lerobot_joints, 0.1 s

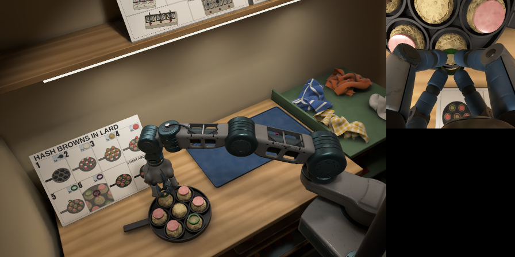R joints -26 -30 66 34 0 81 11, 509 524 91, 0 0 -100, 71 71 0, 20, tips 0 -19 158, 20 0 158, 0 20 158, -19 0 158. Torso joints 578. Base. Camera -227 685 1024, 69 -30 -66, -47 -88 -9
{"j1.pos": -26.0, "j2.pos": -30.3, "j3.pos": 65.9, "j4.pos": 33.6, "j5.pos": -0.2, "j6.pos": 80.7, "j7.pos": 11.4, "grip.pos": 13, "thumb_x.pos": 0.0, "thumb_y.pos": -19.4, "thumb_z.pos": 157.7, "index_x.pos": 19.7, "index_y.pos": 0.0, "index_z.pos": 157.9, "middle_x.pos": 0.0, "middle_y.pos": 20.1, "middle_z.pos": 157.5, "ring_x.pos": -19.4, "ring_y.pos": 0.0, "ring_z.pos": 157.9, "t1.pos": 578.0, "forward.pos": 0.0, "left.pos": 0.0, "turn_left.pos": 0.0}

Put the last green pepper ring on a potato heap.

{"j1.pos": -24.9, "j2.pos": -31.7, "j3.pos": 67.4, "j4.pos": 33.6, "j5.pos": -0.1, "j6.pos": 79.1, "j7.pos": 11.6, "grip.pos": 3, "thumb_x.pos": 0.0, "thumb_y.pos": -13.3, "thumb_z.pos": 154.9, "index_x.pos": 11.0, "index_y.pos": 0.0, "index_z.pos": 153.9, "middle_x.pos": 0.0, "middle_y.pos": 12.5, "middle_z.pos": 154.3, "ring_x.pos": -10.8, "ring_y.pos": 0.0, "ring_z.pos": 153.9, "t1.pos": 578.0, "forward.pos": 0.1, "left.pos": 0.0, "turn_left.pos": 0.0}
